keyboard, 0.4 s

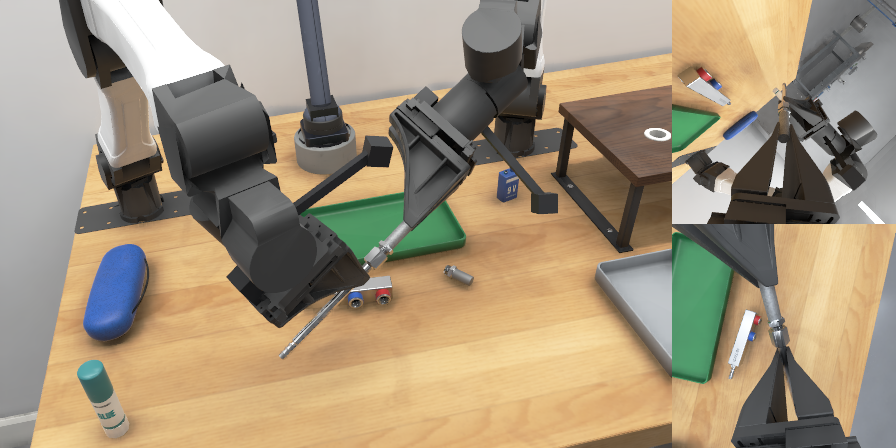R -10 449 499, 41 89 20, 56 -7 -83, 8. L 53 416 544, -74 43 -51, 0 -77 -64, 12. Camera 565, -4 61 79, 100 7 0

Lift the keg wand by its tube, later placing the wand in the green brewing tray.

R> d1 r1 x5 L> d1 r1 k27 e16 l20 x5
